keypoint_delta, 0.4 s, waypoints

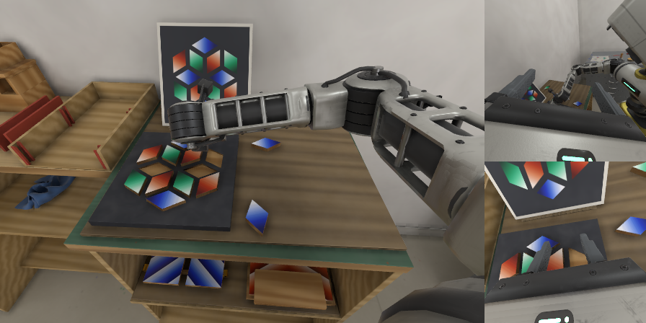R -94 351 477, -2 66 75, 100 0 3, 57. L -319 -72 169, 92 7 39, 34 37 -86, 110. Base. Head -25 43. Camera 431, 0 68 73, 100 0 0

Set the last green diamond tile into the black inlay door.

R640494587456495477450495515 L501500500 B500500500
